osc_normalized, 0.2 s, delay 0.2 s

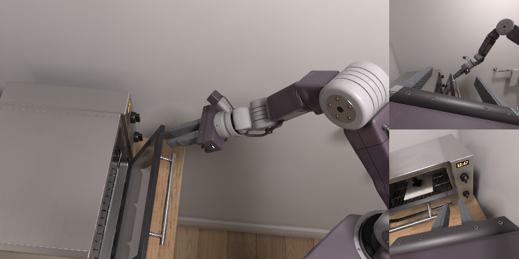R 577 -28 1082, 61 51 -60, 64 -77 -1, 24. L 308 297 1295, 63 -77 -7, -76 -59 -27, 110. Camera 132 320 1983, 40 -38 -84, -65 -76 3

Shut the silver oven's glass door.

[0.102, 0.103, 0.048, 0.008, -0.022, 0.006, 0.56, 0.000, 0.000, 0.000, 0.000, 0.000, 0.000, -1.00]
